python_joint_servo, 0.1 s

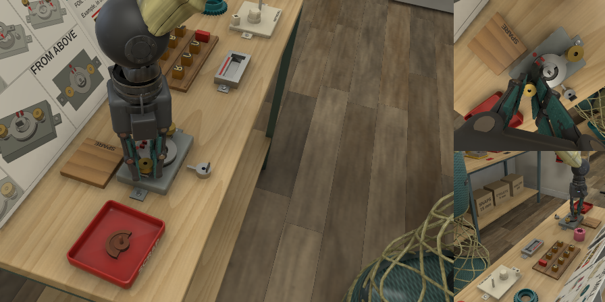R joints 135 -1 5 90 -3 -45 96, 825 -168 52, 0 0 -100, -100 -1 0, 21. Torso joints 572. Camera 851 293 567, -22 -65 -73, -97 24 8
arm.servo_j([2.353, -0.019, 0.081, 1.576, -0.056, -0.783, 1.668])
arm.gripper.move(0.021)
torso.move(0.572)

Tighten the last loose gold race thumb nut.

arm.servo_j([2.355, -0.085, 0.015, 1.573, 0.065, -0.790, 2.027])
arm.gripper.move(0.000)
